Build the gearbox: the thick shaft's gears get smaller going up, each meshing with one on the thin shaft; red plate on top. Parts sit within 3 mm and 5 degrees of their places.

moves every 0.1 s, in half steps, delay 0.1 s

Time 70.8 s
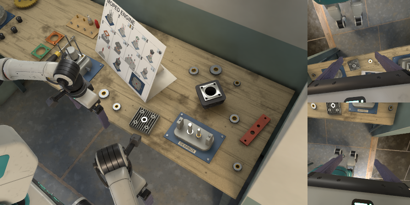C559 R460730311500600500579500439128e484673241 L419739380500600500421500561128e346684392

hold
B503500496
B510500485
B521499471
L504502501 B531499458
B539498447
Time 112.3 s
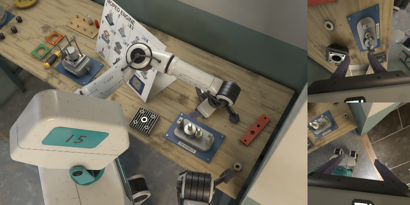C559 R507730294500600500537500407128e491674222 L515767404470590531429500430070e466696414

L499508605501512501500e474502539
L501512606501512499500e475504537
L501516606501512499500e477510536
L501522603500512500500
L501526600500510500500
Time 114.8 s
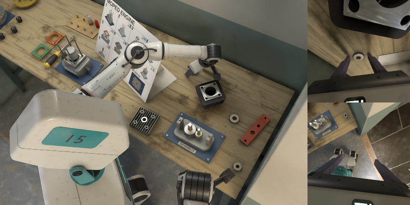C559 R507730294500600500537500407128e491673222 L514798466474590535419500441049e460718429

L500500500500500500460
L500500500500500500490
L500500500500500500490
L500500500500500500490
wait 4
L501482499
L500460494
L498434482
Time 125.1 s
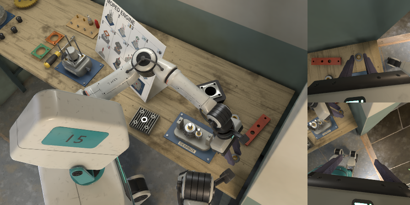C559 R507730294500600500537500407128e491673222 L544779354526594480438500421037e467703417

L433458558500510503500e439474563
L429470562500508503500e433480564
L428478564500506500500e428490564
L426488565e423496559
L430496561500502503500e427504552
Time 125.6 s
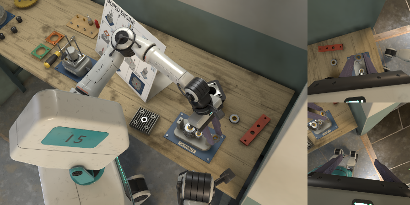C559 R507730294500600500536500407128e491673222 L525769371525594478433501426037e447699434

L447504546
L467510529
L485514513
L496512504
L501508501
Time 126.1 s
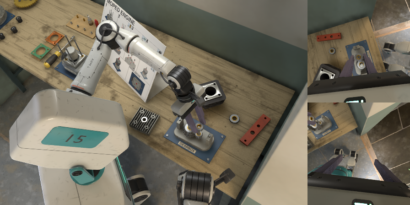C559 R507730294500600500536500407128e491673222 L515771380524595478432500426037e439701440

L500506500
L500504500
hold
hold
hold
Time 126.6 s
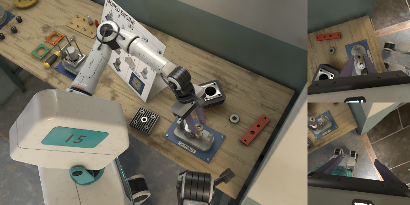C559 R507730294500600500537500407128e491673222 L515772380524595478432500426037e439701440

hold
L500504500500498500500
L501508499
L501510499
L500512500
L500512500
L500514500
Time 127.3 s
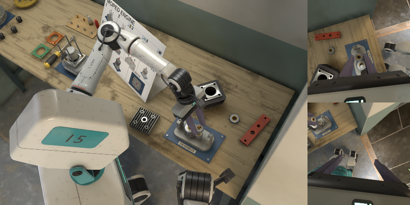C559 R507730294500600500537500407128e491673222 L515775380524595478433500426037e440703440

L500518500
L500524500
L500526500
L500524500
L500520500
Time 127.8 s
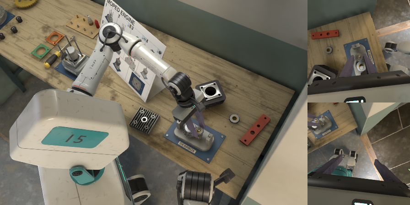C559 R507730294500600500537500407128e491673222 L515781380524595478433500426037e441705441

L500518500
L500514500
L500508500
hold
hold
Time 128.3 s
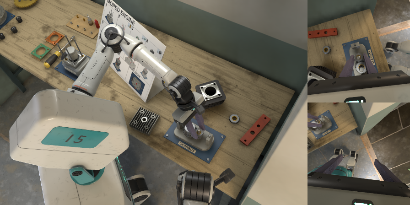C559 R507730294500600500536500407128e491673222 L515784380524595478433500426037e441707441

L500500500500500500515
hold
hold
hold
L500496500
L500476500
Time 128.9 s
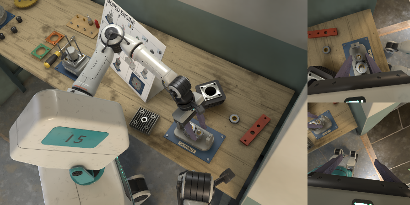C559 R507730294500600500536500407128e491673222 L515784380524595478433500426052e441707441

L504454504500498500500
L526438514503496503500e507470487
L549438525504494504515e524468475
L571470535504492504500
L584508545506492506500
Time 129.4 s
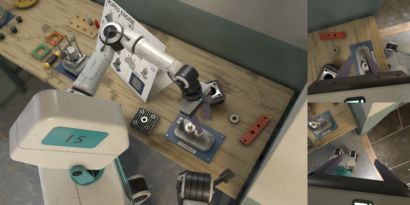C559 R507730294500600500536500407128e491673222 L525771385523596481436500423060e445701437

L589532549504492507500
L587544548504492504500
L583552544506492503500
L577556541506492503500
L563550533504494501500
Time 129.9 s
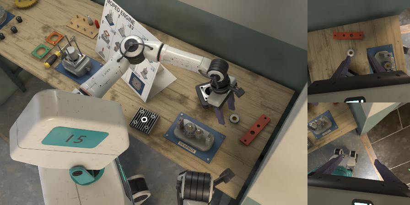C559 R507730294500600500536500407128e491673222 L548783397518597486442499418067e463710425

L544538523504496501500
L524524515
L510512507
L503504503
L501502501
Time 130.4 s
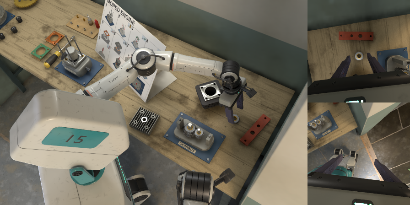C559 R507730294500600500537500407128e491673222 L554789401517598488443500418067e468715419

hold
hold
L499516499
L497532500
L497538500
L499536499
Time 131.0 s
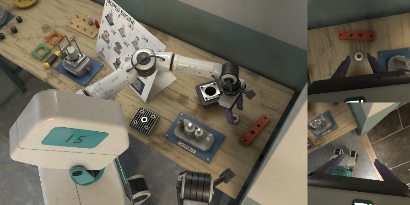C559 R507730294500600500537500407128e491673222 L554793401518598488443500417067e468718419

L499526499
L500516500500500500460
L500508500500500500460
L500504500500500500460
L500502500
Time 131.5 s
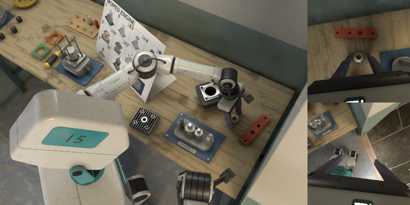C559 R507730294500600500536500407128e491673222 L553799401518598488443500417067e468720419

hold
L500500500500500500460
L500500500500500500490
L500500500500500500490
L500500500500500500490
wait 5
L500480500
L496458499
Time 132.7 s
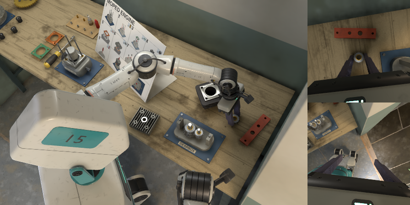C559 R507730294500600500536500407128e491673222 L553797401517598488444500417043e468719420

L483432495500502500500e485454513
L466418489500504500500
L446418484499506501500
L432430479499506501500
L420444473500504503500
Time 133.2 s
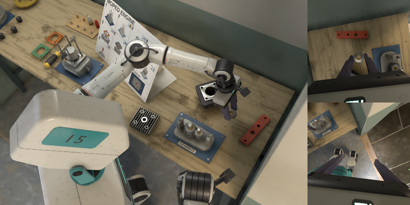C559 R507730294500600500537500407128e491674222 L542777397518598488441500420043e459706427

L412458471500504503500
L407470469499506501500
L405478469499506501500e438476535
L405488469499504501500e443482531
L409496471499504501500e450492526
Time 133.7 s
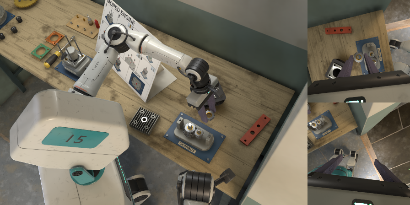C559 R507730294500600500537500407128e491673222 L520770390517598487438501422043e442698438

L432502479e464496518
L457508487500502503500
L480512492500502503500
L494512497
L500510500
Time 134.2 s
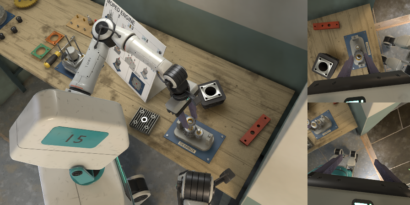C559 R507730294500600500536500407128e491673222 L506771386516598487436500423043e437698441

hold
L500502500
L500502500
hold
hold
